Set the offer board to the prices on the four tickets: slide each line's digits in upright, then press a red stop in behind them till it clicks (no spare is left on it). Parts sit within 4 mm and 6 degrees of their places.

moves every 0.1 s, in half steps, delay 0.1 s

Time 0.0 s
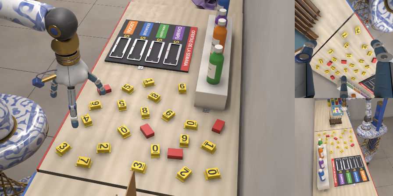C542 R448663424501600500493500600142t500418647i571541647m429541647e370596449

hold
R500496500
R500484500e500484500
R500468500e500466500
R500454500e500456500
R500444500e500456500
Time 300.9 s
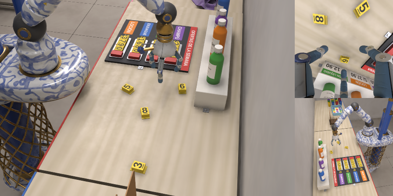C542 R513703508500600500525500597090t500447647i545526647m454526647e449590505

R497496488
hold
hold
hold
hold
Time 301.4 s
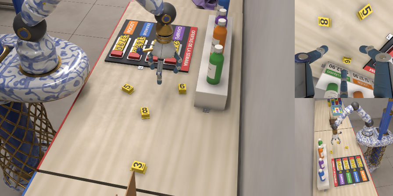C542 R513702507500600500525500597090t500447647i545526647m454526647e449589504

hold
hold
hold
hold
hold
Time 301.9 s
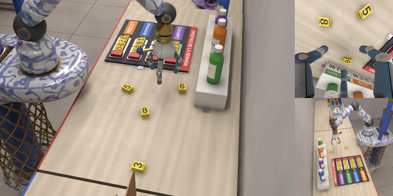C542 R513702507500600500525500597090t500447647i545526647m454526647e449589504

hold
hold
hold
hold
hold
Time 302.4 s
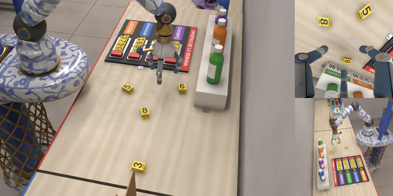C542 R513702507500600500525500597090t500447647i545526647m454526647e449589504

done
